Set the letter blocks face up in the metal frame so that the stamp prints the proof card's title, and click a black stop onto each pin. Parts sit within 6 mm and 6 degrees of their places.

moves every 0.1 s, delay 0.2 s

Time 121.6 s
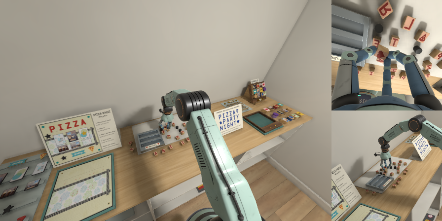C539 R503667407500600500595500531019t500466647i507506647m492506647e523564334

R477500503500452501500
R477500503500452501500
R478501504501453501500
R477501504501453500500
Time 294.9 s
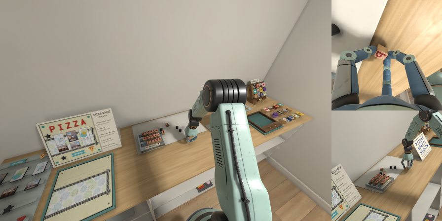C539 R547676382500600500537500407019t500465646i508505646m493505646e545548327

R483485499499482500500
R472492499500471500500
R464495498500462500500
R458498497500455500500
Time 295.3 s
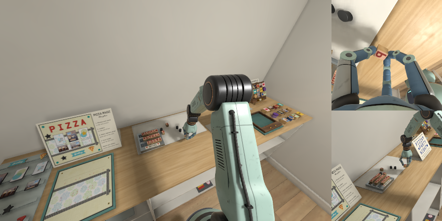C539 R540668382500600500559500419019t500465646i508505646m493505646e541543322

R455499498500451500500
R453500498500450501500
R453500497500450501500
R453500497500450501500
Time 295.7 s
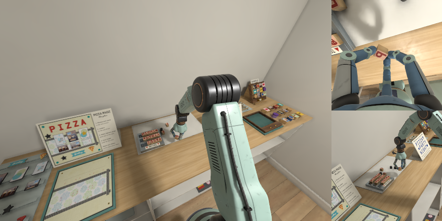C539 R521667381500600500597500477019t500465646i508505646m493505646e532543321

R454500497500450501500
R455500497500451501500
R454500497500450501500
R454500498501451501500
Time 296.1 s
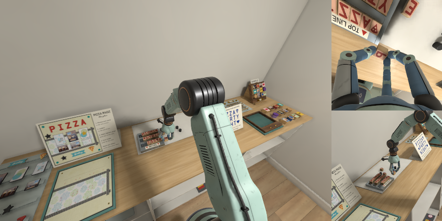C539 R501667380500600500587500550019t500465646i508505646m493505646e522546320

R453500497501450501500
R454500497500450500500
R455500497500451500500
R459501498500456501500
